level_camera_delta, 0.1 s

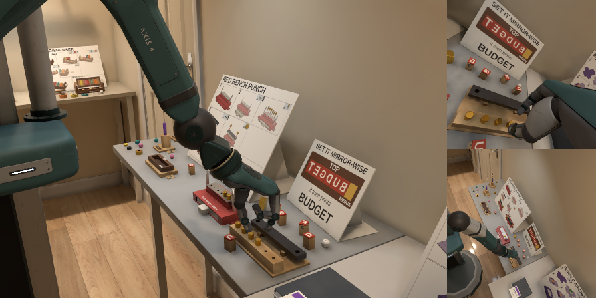R 55 406 722, 0 100 0, 100 0 3, 10, tips 15 29 125, 15 65 125, 6 43 74. Base. Camera 474, -1 32 95, 100 3 0

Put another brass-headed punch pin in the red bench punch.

R500510496499500500499t500500500i500500500m500500500 B500500500
